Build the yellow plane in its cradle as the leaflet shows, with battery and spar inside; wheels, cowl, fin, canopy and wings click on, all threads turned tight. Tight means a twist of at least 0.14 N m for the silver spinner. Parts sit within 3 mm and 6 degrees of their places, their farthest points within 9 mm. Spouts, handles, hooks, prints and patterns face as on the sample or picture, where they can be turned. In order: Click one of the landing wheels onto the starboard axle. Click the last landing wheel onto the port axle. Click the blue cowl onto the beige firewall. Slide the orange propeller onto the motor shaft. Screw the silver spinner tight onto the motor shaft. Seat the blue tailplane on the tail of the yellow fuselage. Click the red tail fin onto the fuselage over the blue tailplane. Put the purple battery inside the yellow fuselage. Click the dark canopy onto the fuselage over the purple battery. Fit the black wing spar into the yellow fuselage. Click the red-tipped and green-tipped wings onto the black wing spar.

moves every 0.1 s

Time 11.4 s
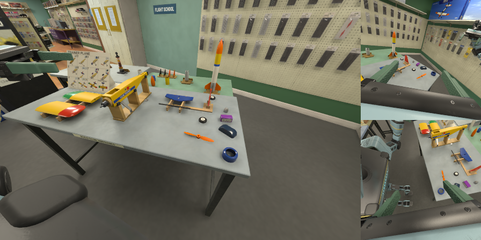C540 R554500284436573522529497596110e621514227 L425519338593511535535499406110e374580280 E524540

hold
R500497500 L500497500
R500490499e497499508 L500490499e498490498
R499482498e495496512 L499482499e497481496
R499477499501500500500e494489511 L499476499501500500500e496476497
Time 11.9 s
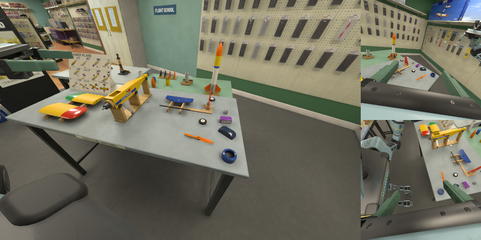C540 R554499285436573522529497596110e620516231 L425518338593511535535500406110e373579280 E524540

R500475500e492485509 L500475500e496475498
R500477500e494484507 L500477500e497477498
R500480499e495484504 L500480500e499479498
R500481500e495484503 L500481500e499480497
R501481501e495483503 L500480500e499479497
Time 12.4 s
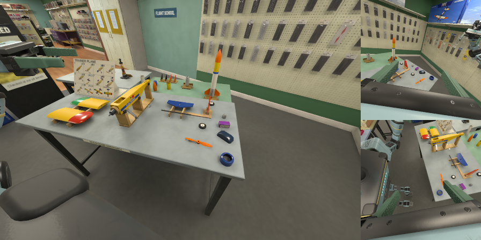C540 R555498288436573523529496596110e619520238 L427518342593511535535500406110e374579283 E524540

R501484501e496486502 L500483500e499481496
R501491502499500500500e498491501 L501491502e500486494
R501500503e499500502 L501499502499500500500
L501502501
hold
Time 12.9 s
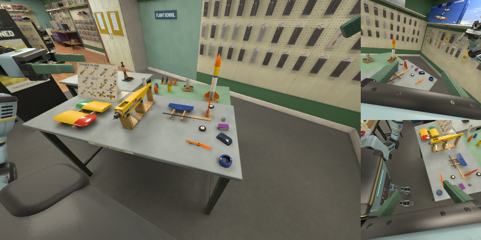C540 R557503292436574522529497596110e619524241 L429522345593511535535499406110e375581283 E524540

hold
hold
E496502
E476513
E447529
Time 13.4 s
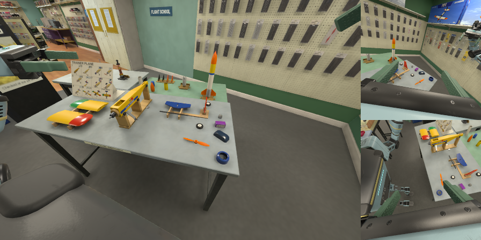C541 R554501295435574519524497597110e618523248 L422521341591511540540499408110e372580277 E521542

E422542
E415546
E431537
hold
hold
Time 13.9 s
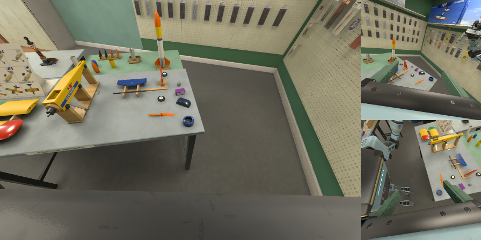C552 R527498312432574495489497599110e604519290 L388517310571511569570500428110e363576232 E501553

hold
hold
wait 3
L499500501
L498501504499499500500
L497504509498499500500
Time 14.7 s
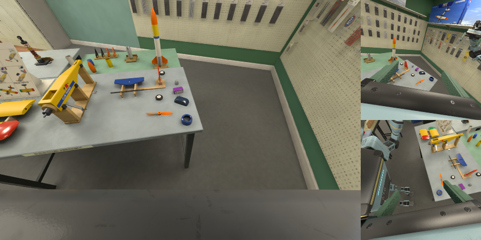C553 R526498312433574494488497599110e603519292 L387517309570511570571499429110e363576230 E500553

L495508515497499500500e499497505
L493511522496498501500e499496508
L491515528494496502500e498494508
L489520531493495502500e498493508
L486526534492495503500e498492509
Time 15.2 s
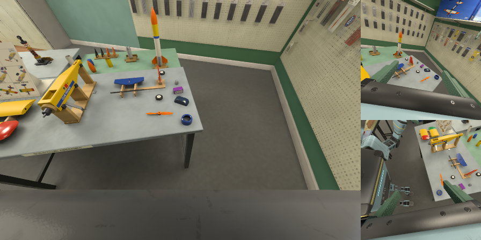C553 R526497312433574494488497599110e603519292 L382526324565521573575494434110e362573234 E500553

L484530536491494504500e498490510
L482535536490493505500e498490509
L480539534489492506500e498489509
L477541530488491508500e498489508
L474542526489491509500
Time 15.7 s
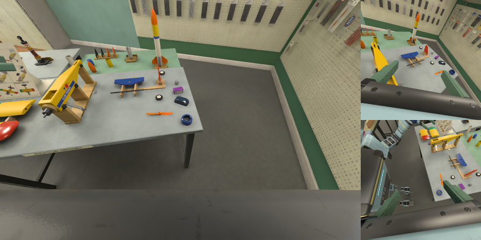C553 R526498312433574494488497599110e603519292 L371547342551543574584491447110e361567239 E500553

L473542521489492509500
L472540515489492509500
L472537510490493509500
L473533506491493509500
L476527504492494508500e498492501
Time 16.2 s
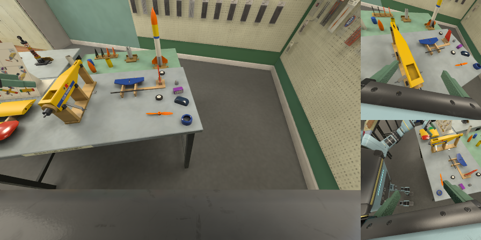C553 R526498312433574494488497599110e603519292 L356567348532564570592497460110e361562242 E500553

L481521501494496506500e498492501
L486515499496497504500e499496500
L491508500498498502500e500499500
L497504500499499501500e499498500
Le499498500
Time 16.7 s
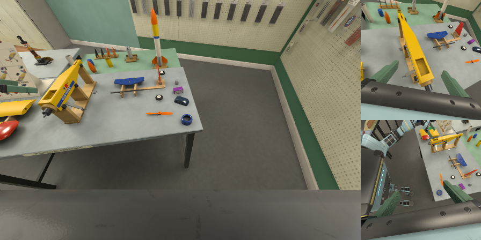C553 R526498312433574494488497599110e603519292 L350573348526569567593500464110e360560243 E500553

hold
hold
L500500500500500500460
L500500500500500500460
L500500500500500500460
L500500500500500500472
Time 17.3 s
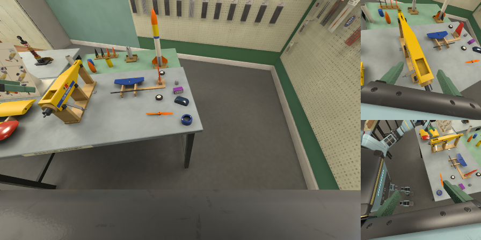C553 R526497312433574494488497599110e603519292 L350573348526569567593500464078e360560242 E500553

hold
hold
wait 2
B501501498
B503504490
B507508478
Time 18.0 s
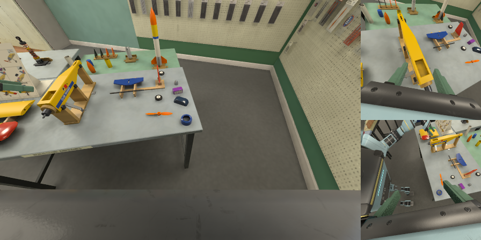C553 R526497312432574494488497599110e603519292 L350573348526569567593500464065e360560243 E500553

R499500501 B512512465
B516516454
B520519444
B523521437
B525523431
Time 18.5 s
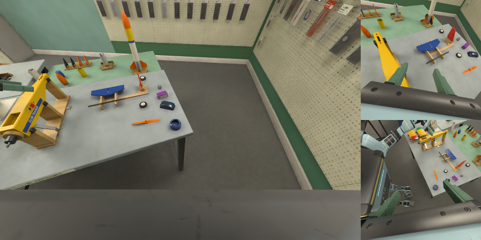C553 R526497312433574494488497599110e603519292 L350573348526569567593500464065e360560243 E500553

B526525427
B526525424
B526525425
B525524429
B524522433
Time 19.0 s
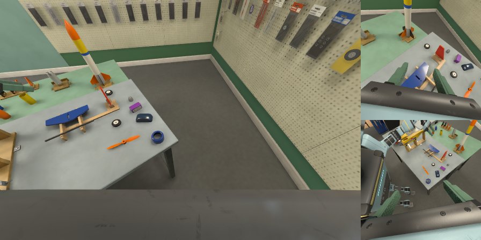C553 R526497312433574494488497599110e604519290 L350573348526569567593500464065e360560248 E500553

B522520440
B518518448
B514515458
B510510469
B506506481
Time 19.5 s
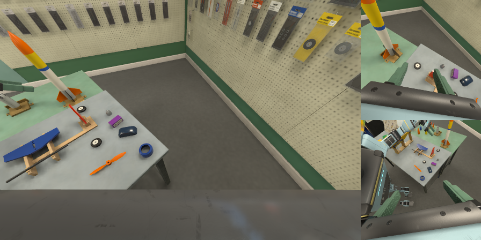C553 R526497312433574494488497599110e604519291 L350573348526569567593500464065e360560242 E500553

hold
hold
hold
hold
hold
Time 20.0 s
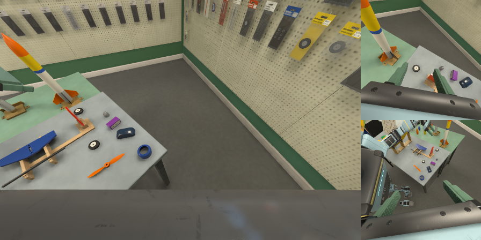C553 R526497312433574494488497599110e603519292 L350573348526569567593500464065e360560243 E500553

hold
hold
L500501500
L500506499
L499513498
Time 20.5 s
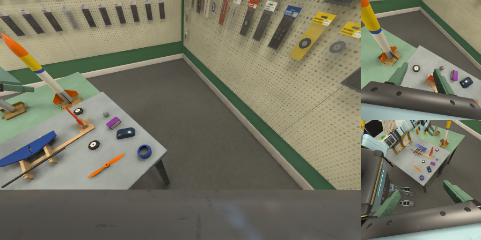C553 R526497312433574494488497599110e603519292 L350574348526569567593500464065e360560242 E500553

L498522497
L498530497
L499539497
L499544498
L500547502
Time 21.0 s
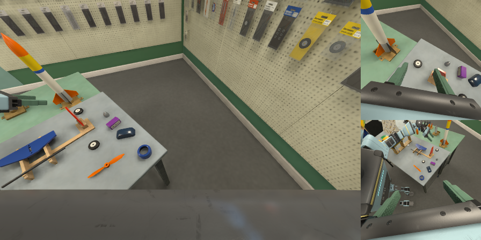C553 R526497312433574494488497599110e603519292 L349590347526569567593500463065e361566238 E500553

L502546505500499500500
L504540509
L504531511
L504521511
L503513509
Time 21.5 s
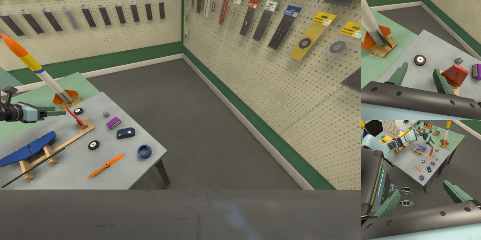C553 R526497312433574494488497599110e603519292 L351611351526569567593500464065e366575243 E500553

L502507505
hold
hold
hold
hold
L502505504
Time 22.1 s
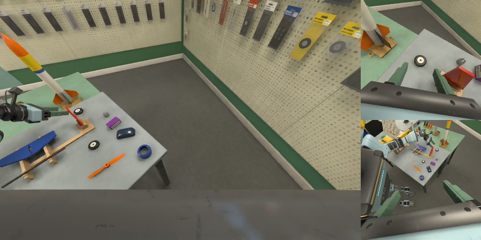C553 R526497312433574494488497599110e603519292 L352613353526569567593500464065e367576244 E500553

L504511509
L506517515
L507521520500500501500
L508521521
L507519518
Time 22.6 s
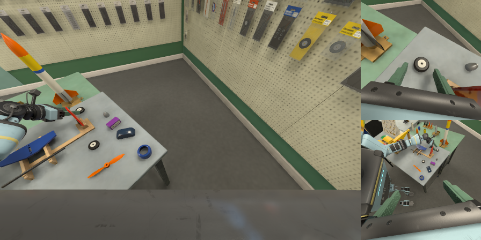C553 R526497312433574494488497599110e603519291 L355623362526570567593501464065e373580254 E500553

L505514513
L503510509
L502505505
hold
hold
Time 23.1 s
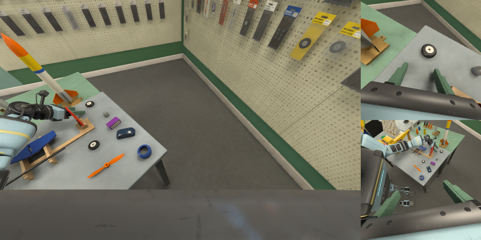C553 R526497312433574494488497599110e603519292 L357627366525570567593501464065e377581260 E500553

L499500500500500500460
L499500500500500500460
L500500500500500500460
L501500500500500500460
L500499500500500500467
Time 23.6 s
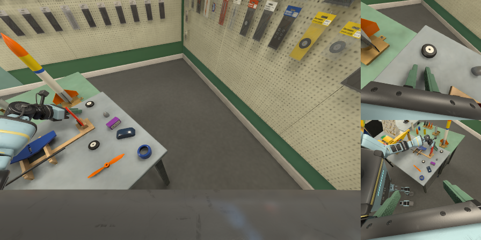C553 R526497312433574494488497599110e603519292 L357627366525570567593501464012e377581260 E500553

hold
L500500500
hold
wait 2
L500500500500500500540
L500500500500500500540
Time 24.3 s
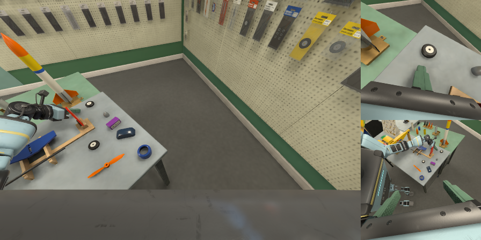C553 R526497312433574494488497599110e603519292 L357627366525570567593501464000e377581260 E500553

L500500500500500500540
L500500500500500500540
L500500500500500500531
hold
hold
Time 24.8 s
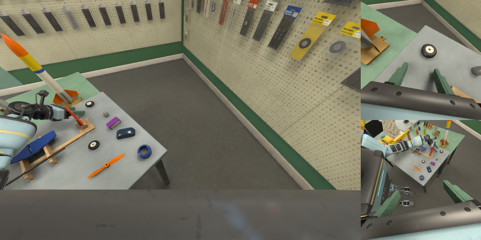C553 R526497312433574494488497599110e603519292 L357627366525570567593501464065e377581260 E500553

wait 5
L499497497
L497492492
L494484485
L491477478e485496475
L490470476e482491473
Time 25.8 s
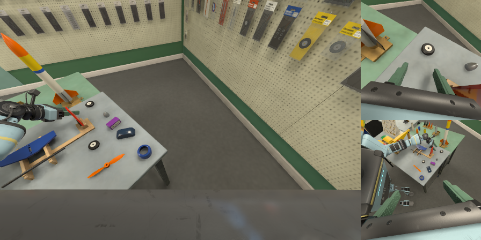C553 R526497312433574494488497599110e603519291 L355622361525570567593501464065e372580252 E500553

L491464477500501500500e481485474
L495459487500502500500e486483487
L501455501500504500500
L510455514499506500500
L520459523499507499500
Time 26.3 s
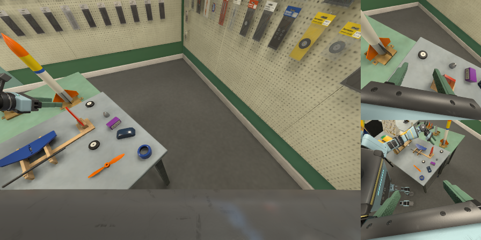C553 R526498312433574494488497599110e603519292 L354598356528570565591501459065e366571249 E500553

L528466527500507499500
L535472528500507500500
L541478527500507500500
L544483525500507500500
L548488523501508500500
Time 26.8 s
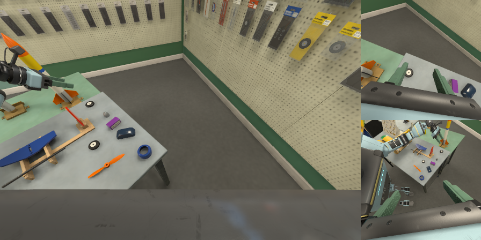C553 R526498312433574494488497599110e603519292 L373583371537570561585500447065e373566266 E500553

L550493520501508500500
L551497516500507500500
L552498514500507500500e519506518
L553501512500507500500e520508518
L554503511500507500500
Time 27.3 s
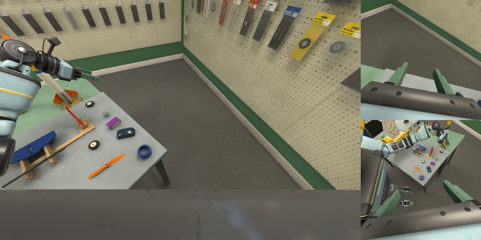C553 R526498312433574494488497599110e603519292 L402581380545570555577501436065e383569277 E500553

L553505509500507500500
L552506507500507500500
L552507505500507500500
L554508505500508500500
L553509504500508500500
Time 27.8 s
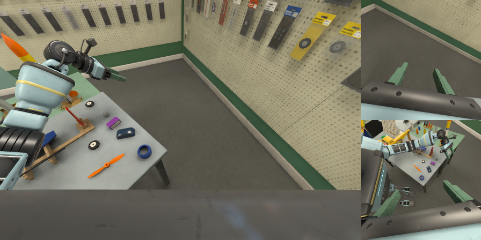C553 R526497312433574494488497599110e603519292 L432585384553570548567501425065e394571285 E500553

L552510503500507499500
L552511502500506499500
L552511501500506500500e527507511
L550510500500505500500e527507509
L544510500e523506507
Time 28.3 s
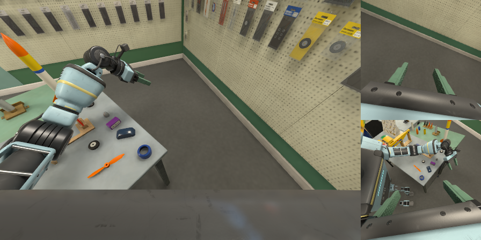C553 R526497312433574494488497599110e603519292 L461591384558570541557501418065e408575291 E500553

L534508500500501500500
L524506500
L515503500
hold
L501501500
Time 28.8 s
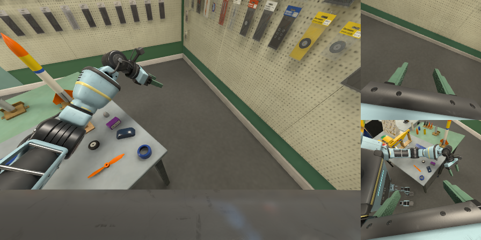C553 R526497312433574494488497599110e603519292 L472593385559570541556501417065e414576292 E500553

hold
hold
B500501502
B501505507
B503511514
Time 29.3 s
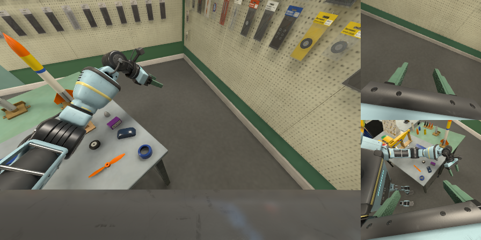C553 R526497312432573494488497599110e603519292 L472593385559570541556501417065e414576293 E500553

B505517522
B506522529
B506527535
B507530539
B508532542
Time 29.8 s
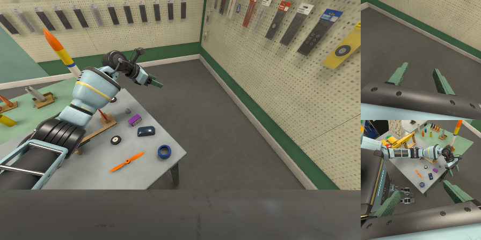C553 R526497312432574494488497599110e603519292 L472594385559570541557501418065e414576292 E500553

B508534545
B508535546
B508535546
B507534544
B507532542
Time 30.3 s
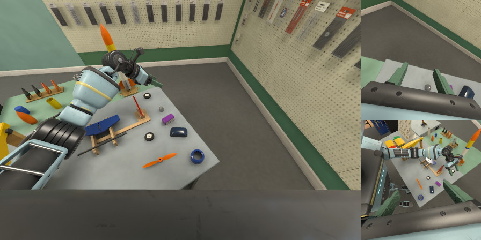C553 R526497312433574494488497599110e603519291 L472594385559570541556501417065e415576292 E500553

B507529538
B506525533
B505520527
B504515520
B503510513
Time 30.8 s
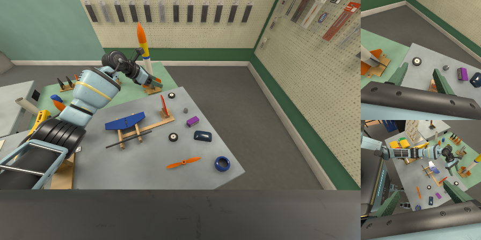C553 R526497312433574494488497599110e602519292 L473594385559570541556500417065e414576292 E500553

hold
hold
hold
hold
hold
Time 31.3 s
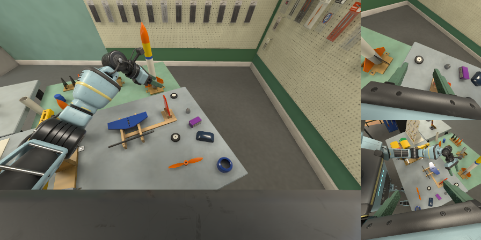C553 R526497312432574494488497599110e603519292 L472593385559570541556501417065e414576293 E500553

hold
hold
hold
hold
hold
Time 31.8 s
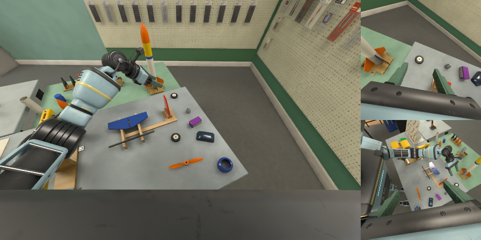C553 R526497312433574494488497599110e603519292 L472594385559570541556501417065e414576292 E500553

L500507500
L500514500
L500524501
L501531502
L503535503
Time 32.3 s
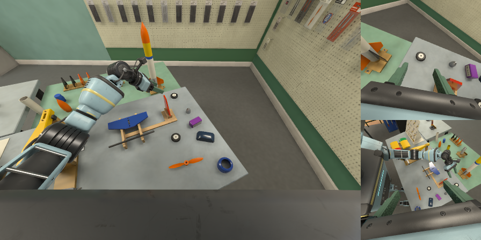C553 R526497312433574494488497599110e603519292 L473603385559570541556501417065e416579291 E500553

L504534503
L504526503
L504517502
L502509501
hold
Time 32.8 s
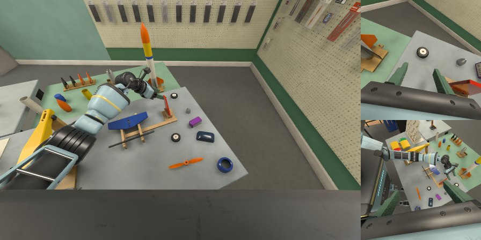C553 R526497312433574494488497599110e603519292 L474616386559570540556501417065e419582290 E500553

hold
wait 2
L495494500
L489488499500501500500
L482480496500505500500
L477476493500510500500
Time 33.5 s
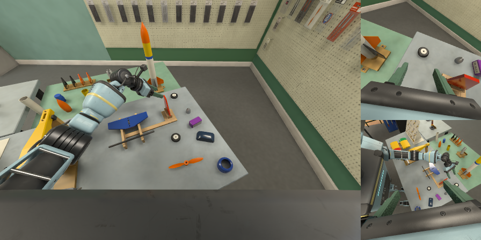C553 R526497312433574494488497599110e603519292 L470611385560570539554501416065e416580290 E500553

L477474490501515499500
L479475487501517499500
L481475484500518500500
L484477480500519500500
L489480475500519500500
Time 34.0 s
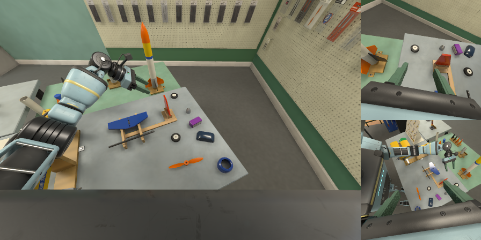C553 R526497312433574494488497599110e603519292 L459597378569570518524501403065e409572292 E500553

L496485469500519500500
L505490466500519500500
L511497466499518500500
L517502468499518500500e505509498
L519505470500518500500
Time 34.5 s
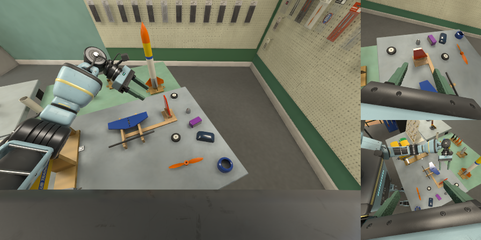C553 R526497312433574494488497599110e603519292 L462593360571570493489500401065e407574291 E500553

L521507471500519500500
L522508472500519500500
L523509473500519500500
L523510474500518500500
L522510476499518499500e509496505
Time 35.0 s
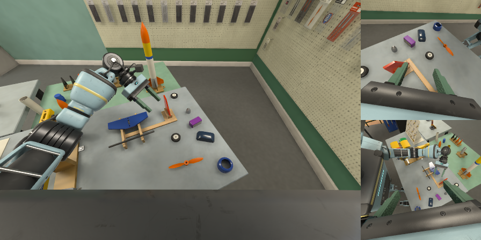C553 R526497312433574494488497599110e603519292 L474598344564570468455501411065e413577291 E500553

L523511477499518499500e508491507
L521512478500518500500e511494507
L522515478500518500500e514496507
L522517478500518500500e517497506
L522519479500517500500e518497506
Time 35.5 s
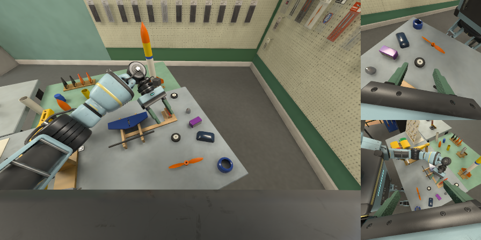C553 R526497312433574494488497599110e603519291 L485604333551570449429500429065e419574295 E500553

L521524480500513500500e517503502
L518527482500509500500
L512523487
L507518492500501500500
L503508497
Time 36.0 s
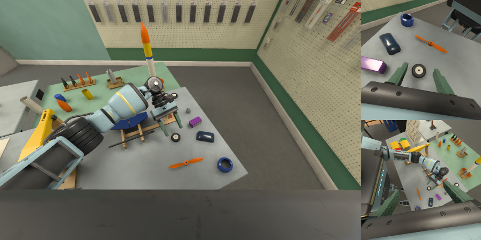C553 R526498312433574494488497599110e603519292 L494618323541569441418500443065e426578294 E500553

L501503499
hold
hold
hold
L500505500
L501511499
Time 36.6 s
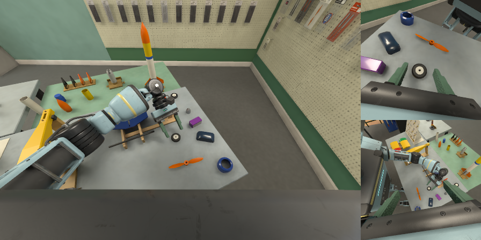C553 R526497312433574494488497599110e603519292 L495620323541570441418500443065e426578294 E500553

L502515496
L503516495
L503515496
L502511497
L501505499
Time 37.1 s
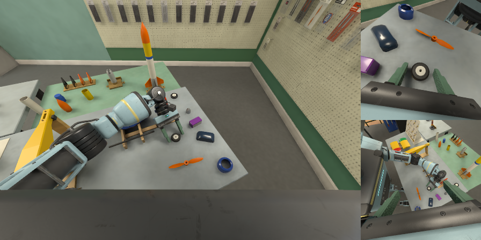C553 R526498312433574494488497599110e603519292 L496627321541569441418500443065e427582292 E500553

hold
L500500500
L500500500501500500460
L500500500501500500460
L500500500500500500460
L500501500499500500460
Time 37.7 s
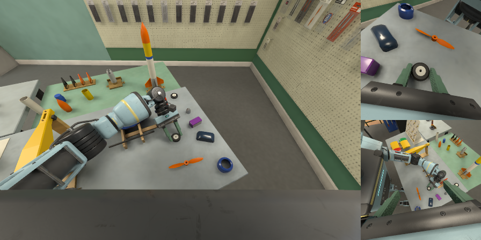C553 R526497312433574494488497599110e603519292 L496627321541570441417500443044e427582292 E500553

L500501500500500500490
L500501500500500501490
L500501500500500501490
hold
hold
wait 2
